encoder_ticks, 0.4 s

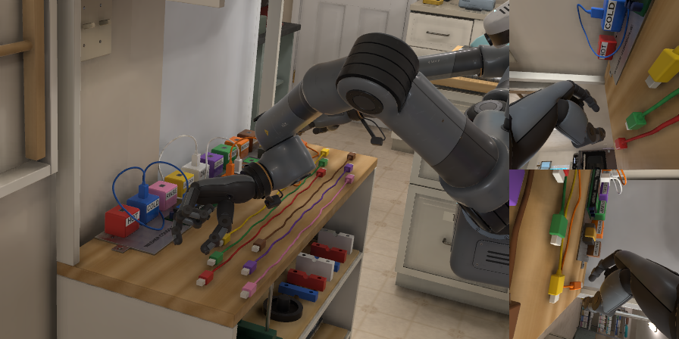R joints 75 128 -84 127 -135 22 -174, 513 -456 54, 54 -62 -57, 79 60 10, 18, tips 17 22 124, 26 70 125, 6 44 75, -13 40 66. L joints 130 60 -128 116 -122 87 -106, 543 279 57, 7 76 -64, -96 -11 -24, 18, tips 16 -22 123, 26 -70 124, 6 -44 75, -13 -40 66. Torso joints 454. Base. Camera 162 1356 607, 24 -91 -34, -95 -29 8
2899,3503,1094,3491,508,2297,71,18,17,22,124,26,70,125,6,44,75,-13,40,66,3529,2728,587,3364,656,3041,836,18,16,-22,123,26,-70,124,6,-44,75,-13,-40,66,454,0,0,2048

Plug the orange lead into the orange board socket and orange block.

2471,3554,1431,3430,557,2070,73,18,17,22,124,26,71,125,6,44,74,-13,40,66,3529,2728,587,3364,656,3041,836,18,16,-22,123,25,-70,124,6,-44,75,-13,-40,66,454,0,0,2048
